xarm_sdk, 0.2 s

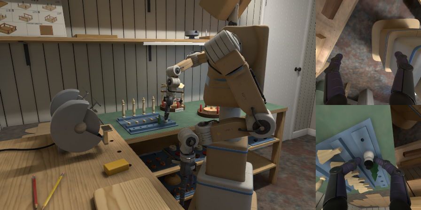R 416 -224 846, 19 9 -98, -43 90 0, 34, tips 0 -26 146, 0 25 147. L 130 290 704, 0 0 -100, 0 -100 0, 126, tips 0 75 146, 0 -74 147. Base. Camera -61 1033 1263, 38 -89 -24, -92 -39 -1
right.set_servo_cartesian([416.2, -223.6, 845.6, -179.7, 12.2, -154.5])
right.set_gripper_position(228)
right.move_thumb(0.0, -25.5, 145.9)
right.move_index(0.0, 24.9, 146.5)
left.set_servo_cartesian([130.0, 290.3, 704.5, -179.9, 0.1, 0.0])
left.set_gripper_position(850)
left.move_thumb(0.0, 74.6, 146.0)
left.move_index(0.0, -74.1, 146.5)
base.move(0.0, 0.0, 0.0)

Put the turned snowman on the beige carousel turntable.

right.set_servo_cartesian([416.7, -223.1, 845.2, -179.7, 12.2, -154.5])
right.set_gripper_position(161)
right.move_thumb(0.0, -20.6, 145.9)
right.move_index(0.0, 19.9, 146.5)
left.set_servo_cartesian([130.2, 290.4, 704.5, -179.9, 0.1, 0.0])
